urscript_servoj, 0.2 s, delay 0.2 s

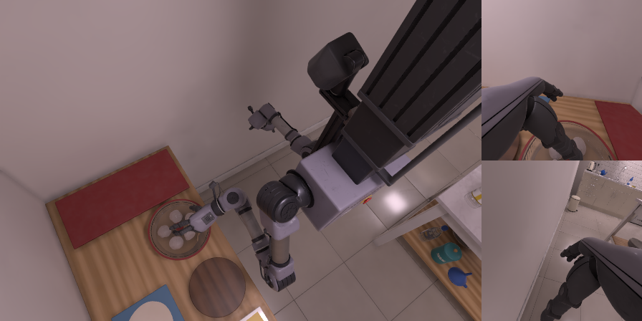R joints 23 -11 65 136 82 -68, 562 -171 824, 31 6 -95, -14 -98 -11, 96, tips 15 -12 123, 26 105 124, 5 106 125, -16 106 122, -40 102 103. L joints -33 6 135 -59 -92 123, 239 452 1071, 50 48 -72, 45 -86 -26, 96, tips 15 12 123, 26 -106 124, 5 -106 125, -11 -40 66, -27 -38 59. Torso joints 567. Base. Camera -132 549 2242, 35 -32 -88, -54 -84 8
servoj([0.4008, -0.1875, 1.1343, 2.3762, 1.4234, -1.1785]) # right
rq_move(0) # right
set_thumb([0.015, -0.012, 0.123]) # right
set_index([0.026, 0.105, 0.124]) # right
set_middle([0.005, 0.106, 0.125]) # right
set_ring([-0.016, 0.106, 0.122]) # right
set_little([-0.040, 0.102, 0.103]) # right
servoj([-0.5761, 0.1131, 2.3570, -1.0365, -1.6016, 2.1428]) # left
rq_move(0) # left
set_thumb([0.015, 0.012, 0.123]) # left
set_index([0.026, -0.106, 0.124]) # left
set_middle([0.005, -0.106, 0.125]) # left
set_ring([-0.011, -0.040, 0.066]) # left
set_little([-0.027, -0.038, 0.059]) # left
set_torso([0.567])
set_base([0.000, 0.000, 0.0000])

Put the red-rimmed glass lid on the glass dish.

servoj([-0.5717, 0.1107, 2.3765, -1.0416, -1.6114, 2.1216]) # left
set_middle([0.005, -0.105, 0.125]) # left
set_base([0.000, 0.000, 0.0002])
